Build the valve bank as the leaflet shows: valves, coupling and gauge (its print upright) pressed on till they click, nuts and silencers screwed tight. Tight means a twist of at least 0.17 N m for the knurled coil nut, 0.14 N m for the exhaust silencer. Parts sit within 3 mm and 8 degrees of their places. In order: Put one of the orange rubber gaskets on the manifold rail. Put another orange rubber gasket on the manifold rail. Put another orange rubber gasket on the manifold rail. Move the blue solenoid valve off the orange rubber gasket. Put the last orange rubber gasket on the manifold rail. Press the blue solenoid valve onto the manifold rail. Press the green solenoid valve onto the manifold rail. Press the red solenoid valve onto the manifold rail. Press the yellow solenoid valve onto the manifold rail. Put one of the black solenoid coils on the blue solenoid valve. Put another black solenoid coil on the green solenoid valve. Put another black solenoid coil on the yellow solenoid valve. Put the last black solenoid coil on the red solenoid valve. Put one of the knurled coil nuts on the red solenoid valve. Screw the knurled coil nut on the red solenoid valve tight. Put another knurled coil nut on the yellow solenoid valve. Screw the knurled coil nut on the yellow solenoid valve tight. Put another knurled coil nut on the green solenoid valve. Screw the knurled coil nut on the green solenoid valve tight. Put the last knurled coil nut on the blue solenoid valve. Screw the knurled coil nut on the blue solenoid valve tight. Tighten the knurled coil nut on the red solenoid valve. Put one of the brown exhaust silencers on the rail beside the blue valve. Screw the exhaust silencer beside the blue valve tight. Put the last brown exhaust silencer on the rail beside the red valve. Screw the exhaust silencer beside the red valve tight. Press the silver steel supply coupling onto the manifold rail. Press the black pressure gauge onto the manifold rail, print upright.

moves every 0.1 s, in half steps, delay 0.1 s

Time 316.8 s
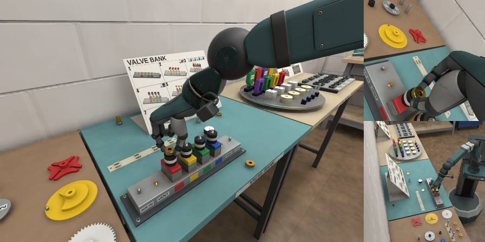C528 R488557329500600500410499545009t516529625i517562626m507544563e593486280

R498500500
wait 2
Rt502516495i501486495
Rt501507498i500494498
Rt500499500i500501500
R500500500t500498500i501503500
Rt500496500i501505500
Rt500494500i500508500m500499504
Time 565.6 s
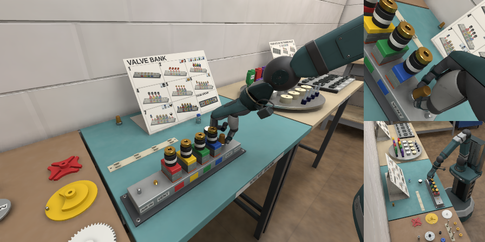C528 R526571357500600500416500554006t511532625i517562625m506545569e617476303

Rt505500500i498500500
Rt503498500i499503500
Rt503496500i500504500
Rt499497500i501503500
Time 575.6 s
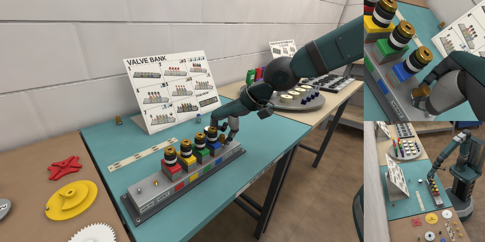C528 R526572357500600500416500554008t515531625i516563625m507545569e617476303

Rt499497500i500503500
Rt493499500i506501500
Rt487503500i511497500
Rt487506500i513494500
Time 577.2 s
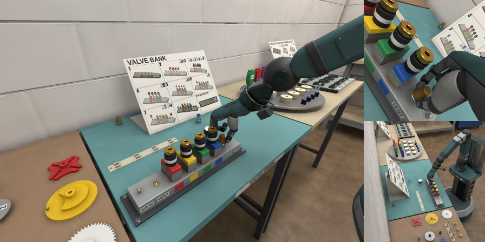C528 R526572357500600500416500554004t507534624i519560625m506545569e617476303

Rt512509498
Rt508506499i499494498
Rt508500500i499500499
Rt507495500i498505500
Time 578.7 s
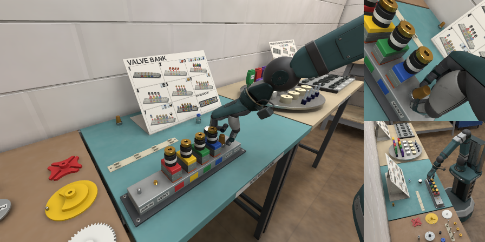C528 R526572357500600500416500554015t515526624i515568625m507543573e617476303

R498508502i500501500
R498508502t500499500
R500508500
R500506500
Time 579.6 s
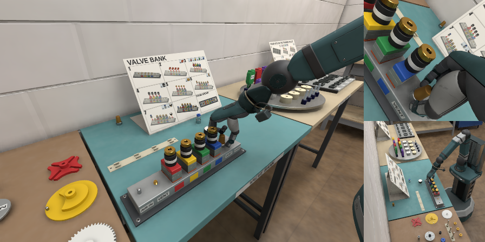C528 R526573358500600500416500554014t515526624i515567625m507543573e616476304

Rt500499500i500496500
Ri500496500
Ri500496500
Ri500495500
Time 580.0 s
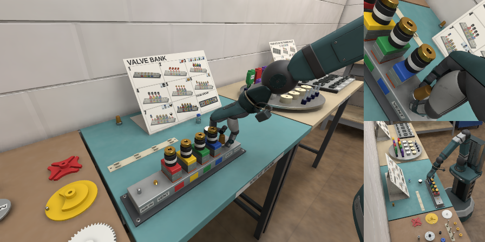C528 R526573358500600500416500555013t515525624i515563626m507543573e616476304

Rt500504499i500497499
Rt501509499i501493498m500500498
Rt501512497i502489496m500500497
Rm500500497
Rt501512497i502488496m500500497
Rt500508499i501491498m500500497
Rt500504500i501495499m500500497
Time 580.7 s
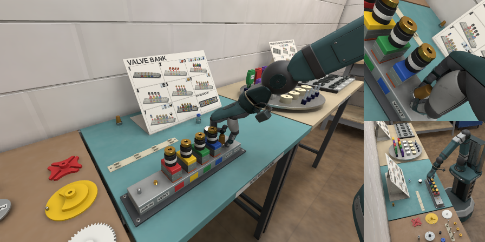C528 R526574358500600500416500555010t515528624i515562625m507544569e615476304

R500502498t500505499i501494498m500500497
Rt500507499i501492498m500500497
Rt500508498i501491497
Rt501509498i502490497m500501498
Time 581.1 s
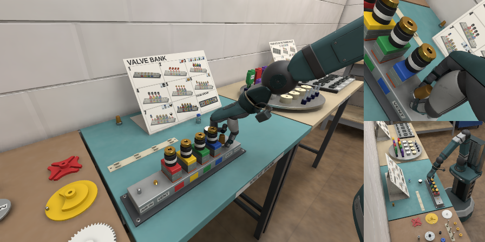C528 R526574357500600500416500555011t515527624i515562625m507544565e616476304

Rt501510498i502489497m500501498
Rt501511497i502488496
hold
Rm500500499
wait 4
Rt500508498i501492498m500500501
Rt500497500i500503500m500500502
Rt499495500i501505500m500500503
Rt495497500i506503500
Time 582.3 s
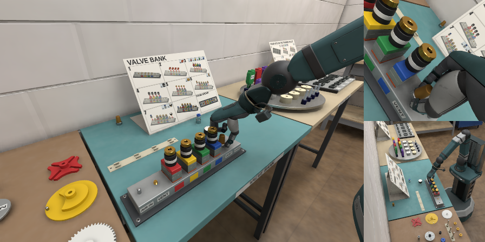C528 R526574357500600500416500555013t515526624i515564625m507544564e615476304

Rt489501500i511499500m500500502
Rt486505500i513495500m500500502
Rt489507500i510493500
Rt497509500i503492499m500500502
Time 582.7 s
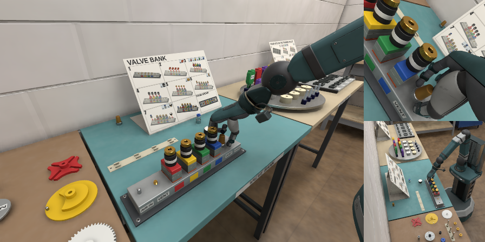C528 R526574357500600500416500554013t505526624i526564625m507544567e615476304

Rt505511499i496489497
Rt510513498i493487496
Rt511508499i494491497
hold
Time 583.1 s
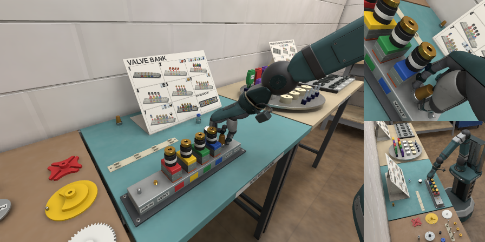C528 R526574357500600500416500554002t503533624i528556625m507544569e615476304

Rt511508499i495491497m500500501
Rt511508498i494491496
Rt513509498i494491496
Rt513509497i494491495
Rt514510497i495491496
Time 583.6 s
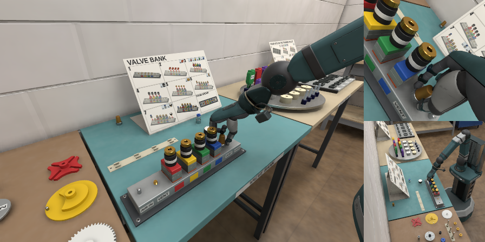C528 R525574357500600500416500554005t505531624i523558625m507544569e615476304

Ri495490496
Rt513511497
Rt509498500i496502500
Rt509495500i498505500
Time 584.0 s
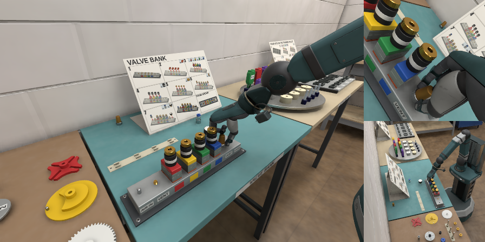C528 R525574357500600500416500554008t507530624i518560625m507544569e615476304

Rt507495500i499506500
Rt500497500i503504500
Rt491500500i508500500
Rt486504500i512496500
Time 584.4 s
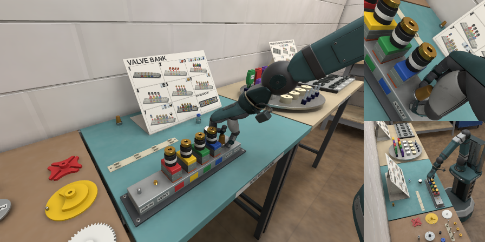C528 R526574357500600500416500554017t514524624i518566625m507544569e615476304

Rt487507500i512493500
Rt494508500i506493499
Rt503510500i499490499
Rt509513499i494488497
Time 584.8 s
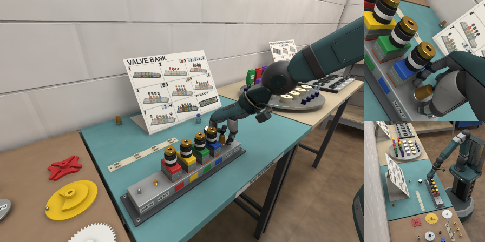C528 R526574357500600500416500555008t500530624i530560625m507544569e615476304

Rt509512498i493488496
Rt511508499i495491497
Ri495492497
Rt512508498i494492496
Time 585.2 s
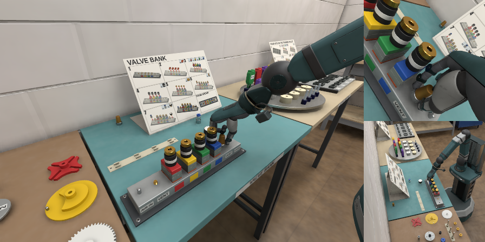C528 R526574357500600500416500554002t503533624i528556625m507544569e615476304

Rt512509498
Rt513509497i494491495
Rt513510497i494491496
Rt513511497i494490496
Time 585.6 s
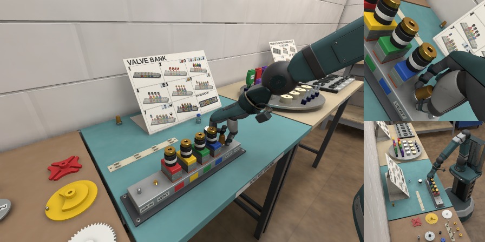C528 R525574357500600500416500554006t506531624i523559625m507544569e615476304

Rt513512497
hold
Rt509507498i499493497
Rt508499500i499501500
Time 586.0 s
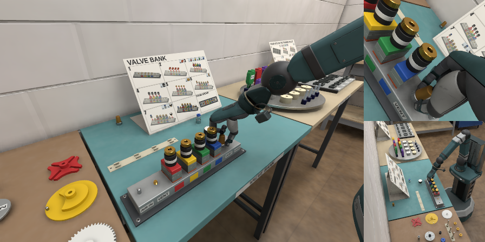C528 R525574357500600500416500554008t508529624i517561625m507544569e615476304

Rt508494500i499506500
hold
Rt503497500
hold
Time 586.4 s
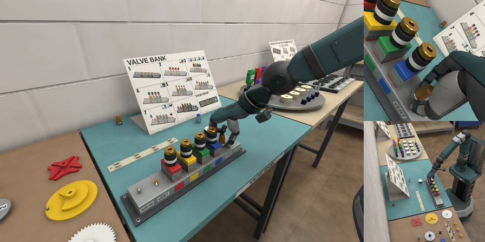C528 R526574357500600500416500554017t515523624i516566625m507544569e615476304

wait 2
Rt500501500i500502500m500500502
Rt499502500i499502500m499500502
Rm499500503
Rt500504500i500497500m499499504
hold
Rt500503500m500500503
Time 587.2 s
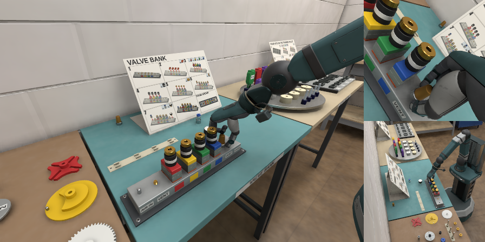C528 R526574357500600500416500554014t515526624i516566625m506543572e616476304

Rt500498500i500497500
Rt500498500i500497500
Ri500496500
Rt500502500i500499500
Rt501507499i501495499m500501500
Rt501511498i501491497m500500497
Rt501511498i501490497
R500502500t501511498i501489497m500500497
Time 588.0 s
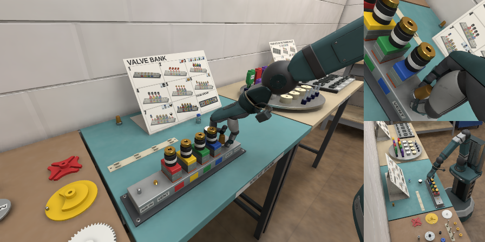C528 R526574357500600500416500554011t515527624i516563625m506544570e615476304

Ri501490497m500500497
Rm500500497
Rt501511497m500500497
hold
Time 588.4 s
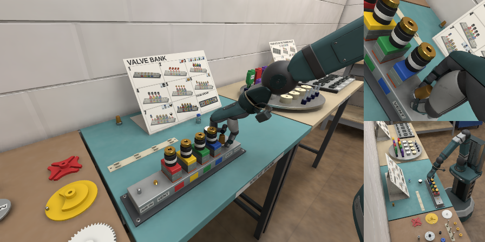C528 R526574357500600500416500554010t515528624i515563625m506544566e615476304

Rm500500497
hold
hold
Rm500501499
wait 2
Rt501506498i501494498m500499502
Rt500496500i500504500m500499503
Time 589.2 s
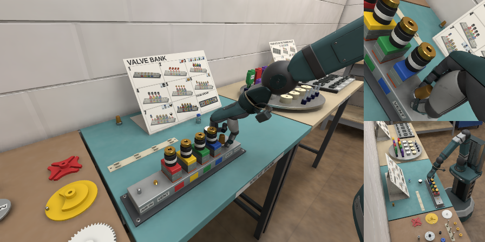C528 R526574357500600500416500554011t515528624i515563625m506545563e615476304

Rt498495500i501505500
Rt493497500i507503500m500500503
Rt488502500i512498500
Rt486507500i513493500m500500502
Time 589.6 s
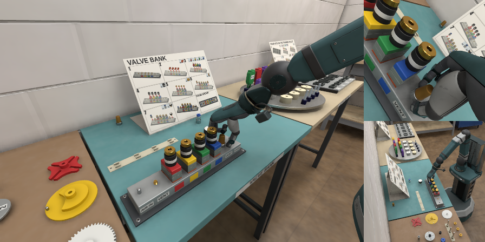C528 R526574357500600500416500554016t508524624i523566625m506544567e615476304

Rt491508500i509492500
Rt499509500i502491499m500500501
Rt506512499i495489497m500500501
Rt510512499i493488496m500500501
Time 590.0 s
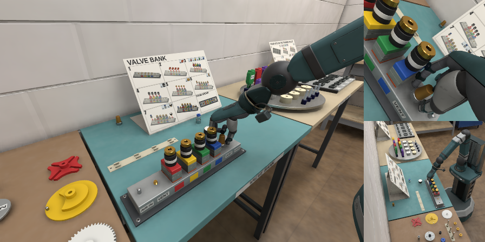C528 R526574357500600500416500555002t500533624i530557625m506544569e615476304

Rt511507500i494492498m500500501
Ri495492497
Rt511507499i494492497m500500501
Rt512507498i494492496
Rt514508498i494492496
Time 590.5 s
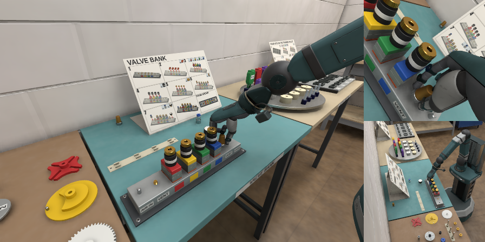C528 R525574357500600500416500554002t501534624i526557625m506543570e615476304

Rt515508498i494492496
Rt516509498i495491496
Rt516509497i496491496
hold
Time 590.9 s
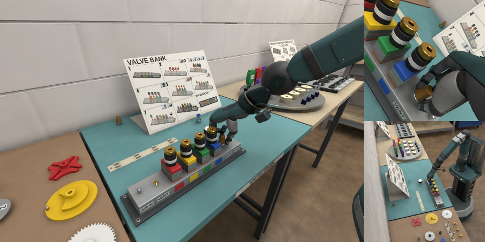C528 R525574357500600500416500554004t502532623i519560625m506543569e615476304

Rt512496501i497504500
Rt508494501i498506500
Ri499506500
Rt498497500i504503500
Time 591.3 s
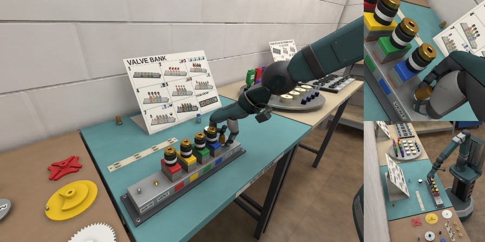C528 R525574357500600500416500554013t512526624i516564625m506544570e615476304

Rt491501500i510499500
Rt486505500i513495500
Rt488508500i512493500
Rt495509500i504492500
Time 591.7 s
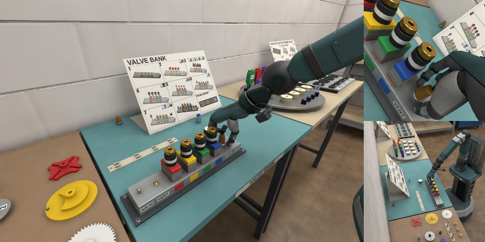C528 R526574357500600500416500554014t505525624i526565625m506544570e615476304

Rt504511499i497490498
Rt510512499i493488497
Rt511507500
Rt511506500
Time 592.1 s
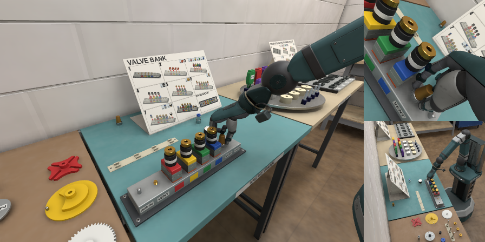C528 R526574357500600500416500555000t501535624i528556625m506544570e615476304

Rt511506499i495492496
Rt512507498i494492496
Rt513507498
Rt514508498i494492496m500500501
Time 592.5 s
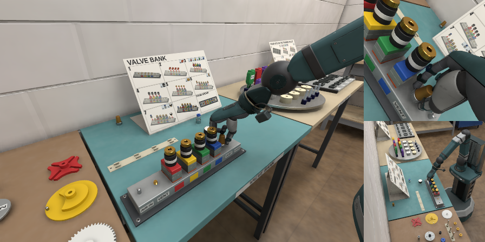C528 R525574357500600500416500554002t501534623i525558625m506544570e615476304

Rt515508498
Ri495491496
Rt516509498
Rt512509498
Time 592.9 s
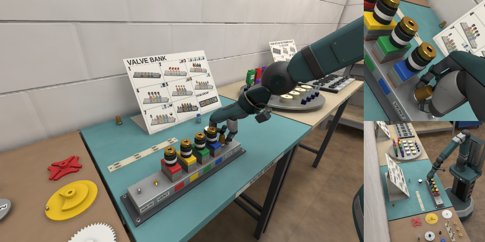C528 R525574357500600500416500554004t502533623i520559625m506543569e615476304

Rt511503500i499496498
Rt510495502i500504500
Rt510491502i500507501
hold
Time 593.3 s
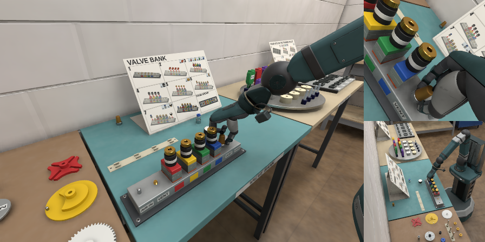C528 R525574357500600500416500554008t506529623i518561625m506544570e615476304

Rt503496500i498504500
Rt503499500
Ri498501500
Rt499500500i500500501
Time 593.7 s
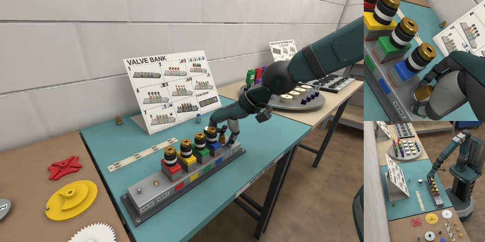C528 R526574357500600500416500554017t514523624i516568625m506544570e615476304

Rt501501500i499501500m500500502
Ri499501500m500499503
Rt502503500i499497500m500500504
Rt501505500i499495500
Ri500494500
Rt500501500i500494500
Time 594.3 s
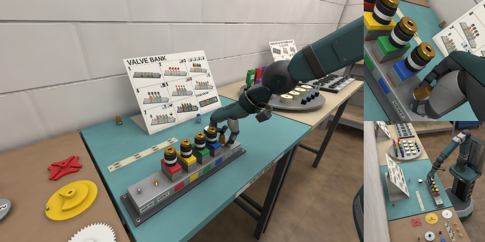C528 R526574357500600500416500554013t515526624i515566626m507543572e616476304

Ri500498500
Rt501506499i501494498m500501501
Rt501511497i502490496m500500498
Rt501513497i502488496m500500497
Rt501512497m500500497
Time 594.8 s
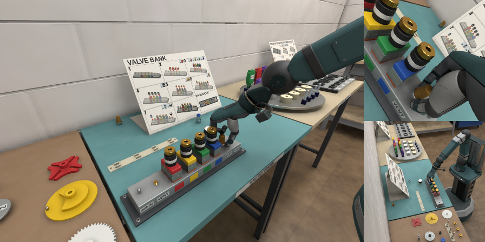C528 R526574358500600500416500555010t514528624i516562625m507543571e615476304

Rt502512497m500500497
Rm500500497
Rm500500497
hold
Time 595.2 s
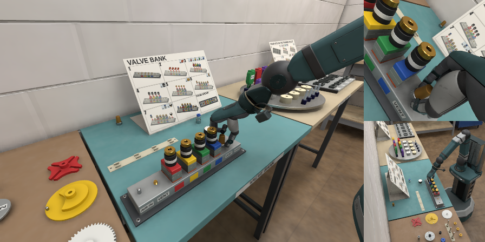C528 R526574357500600500416500554010t514528624i515563625m507544568e615476304

Rm500500497
hold
hold
Rm500501498
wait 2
